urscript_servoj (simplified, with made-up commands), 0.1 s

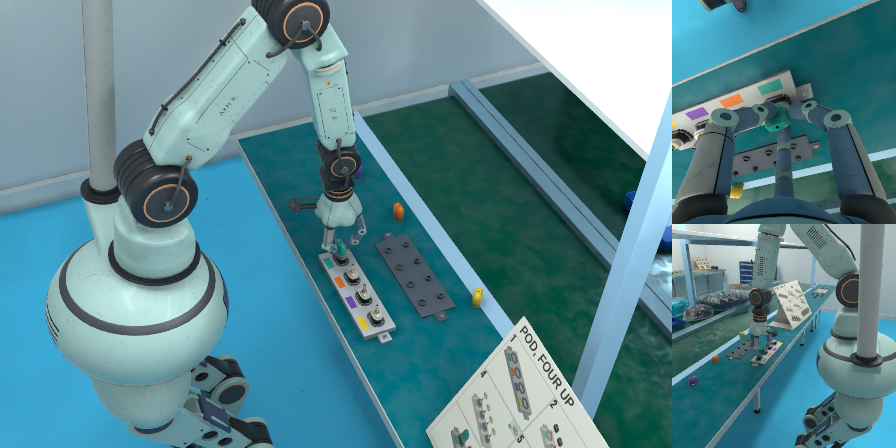R joints -4 30 133 12 8 -48, 336 38 55, 3 4 -100, 76 65 5, 18, tips 0 -18 146, 13 7 145, -16 9 146. Torso joints 274. Base. Camera -189 -1161 1348, 29 67 -69, 92 -39 1
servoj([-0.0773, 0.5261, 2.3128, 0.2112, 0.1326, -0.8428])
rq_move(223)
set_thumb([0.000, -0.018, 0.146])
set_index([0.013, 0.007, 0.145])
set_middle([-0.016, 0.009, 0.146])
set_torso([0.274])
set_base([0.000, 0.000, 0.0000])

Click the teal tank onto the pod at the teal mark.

servoj([-0.0775, 0.5291, 2.3123, 0.2133, 0.1298, -0.8360])
rq_move(250)
set_thumb([-0.001, -0.010, 0.143])
set_index([0.009, 0.005, 0.144])
set_middle([-0.006, 0.000, 0.141])
set_base([0.000, 0.000, -0.0002])
